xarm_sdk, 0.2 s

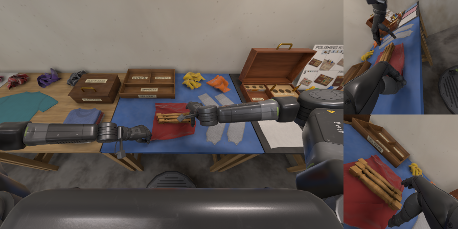R 436 -104 83, 11 1 -99, 98 17 11, 96, tips 15 -12 123, 21 106 124, 4 106 125, -13 107 122, -28 104 102. L 304 134 32, -1 -11 -99, -49 87 -9, 0, tips 13 -47 123, 23 -48 125, 4 -51 125, -12 -47 122, -27 -48 110. Base. Head 0 54. Camera 66 0 624, 58 0 -82, 0 -100 0
right.set_servo_cartesian([436.3, -104.4, 83.3, 173.5, 0.5, 99.6])
right.set_gripper_position(850)
right.move_thumb(14.6, -11.9, 122.7)
right.move_index(21.1, 105.7, 124.2)
right.move_middle(3.7, 106.3, 125.3)
right.move_ring(-12.6, 106.8, 121.8)
right.move_little(-28.0, 104.5, 102.1)
left.set_servo_cartesian([303.7, 134.3, 32.1, -174.7, -3.4, -150.8])
left.set_gripper_position(0)
left.move_thumb(13.2, -47.1, 123.3)
left.move_index(22.6, -48.0, 124.9)
left.move_middle(4.1, -51.2, 125.4)
left.move_ring(-12.3, -46.6, 121.7)
left.move_little(-27.1, -48.4, 109.7)
base.move(0.0, 0.0, 0.0)
head.move(0.0, 54.5)

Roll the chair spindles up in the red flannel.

right.set_servo_cartesian([463.6, -115.1, 74.7, 168.1, 1.3, 97.0])
right.move_thumb(14.7, -12.0, 122.7)
right.move_index(21.1, 105.8, 124.3)
right.move_middle(3.7, 105.9, 124.9)
right.move_ring(-12.5, 106.8, 121.8)
right.move_little(-27.9, 104.5, 102.0)
left.set_servo_cartesian([303.7, 134.4, 31.9, -174.6, -3.4, -150.9])
left.move_thumb(17.5, -64.2, 115.4)
left.move_index(19.8, -37.1, 120.1)
left.move_middle(4.5, -45.5, 122.5)
left.move_ring(-12.4, -46.5, 121.7)
left.move_little(-27.0, -48.4, 109.7)
base.move(-0.1, 0.0, 0.0)
